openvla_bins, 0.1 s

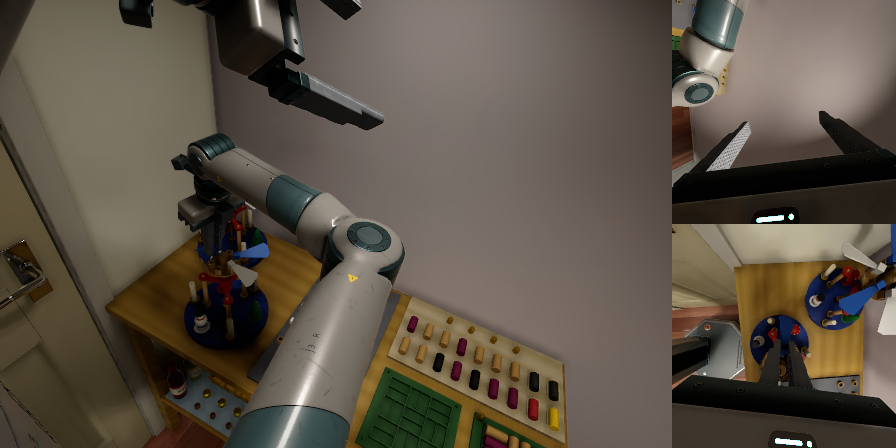R -282 53 815, -25 66 70, 61 -46 65, 12. L 23 -178 390, 63 4 78, -16 -97 18, 128. Base. Camera 1610, 12 -77 -63

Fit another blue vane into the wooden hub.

128 124 125 127 127 128 44 128 128 128 128 128 128 255 128 128 128
